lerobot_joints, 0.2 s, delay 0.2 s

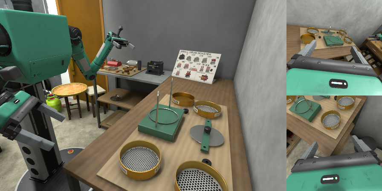R joints -23 65 24 137 -112 58 7, 463 -356 215, 65 35 -67, 47 -88 -1, 110. L joints -12 34 56 137 -78 78 -16, 386 397 352, 75 -62 -23, -60 -79 14, 110. Torso joints 679. Base. Camera 769 -615 467, -22 89 -41, 97 25 3
{"right_j1.pos": -23.3, "right_j2.pos": 65.0, "right_j3.pos": 23.8, "right_j4.pos": 137.2, "right_j5.pos": -112.5, "right_j6.pos": 58.1, "right_j7.pos": 7.4, "right_grip.pos": 100, "left_j1.pos": -12.1, "left_j2.pos": 33.7, "left_j3.pos": 56.0, "left_j4.pos": 137.0, "left_j5.pos": -77.6, "left_j6.pos": 78.4, "left_j7.pos": -16.1, "left_grip.pos": 100, "t1.pos": 679.3, "forward.pos": 0.0, "left.pos": 0.0, "turn_left.pos": 0.0}

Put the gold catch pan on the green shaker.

{"right_j1.pos": -23.8, "right_j2.pos": 64.7, "right_j3.pos": 24.3, "right_j4.pos": 137.2, "right_j5.pos": -112.2, "right_j6.pos": 58.2, "right_j7.pos": 7.0, "right_grip.pos": 100, "left_j1.pos": -12.2, "left_j2.pos": 33.7, "left_j3.pos": 56.1, "left_j4.pos": 137.3, "left_j5.pos": -77.5, "left_j6.pos": 78.3, "left_j7.pos": -15.8, "left_grip.pos": 100, "t1.pos": 679.3, "forward.pos": 67.1, "left.pos": 90.2, "turn_left.pos": 1.0}
